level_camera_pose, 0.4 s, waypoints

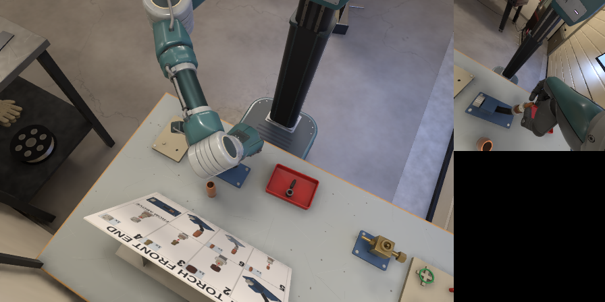R 23 711 325, 1 100 1, 57 -1 82, 8, tips 18 31 106, 18 63 108, 6 43 74, -10 41 66, -21 39 59. Camera 863, 0 91 42, 100 1 0
R506678331501600501557499582008t500500500i500500500m500500500r500500500l500500500

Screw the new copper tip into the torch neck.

R505678331500600501558499582001t500505500i501495500l499500500
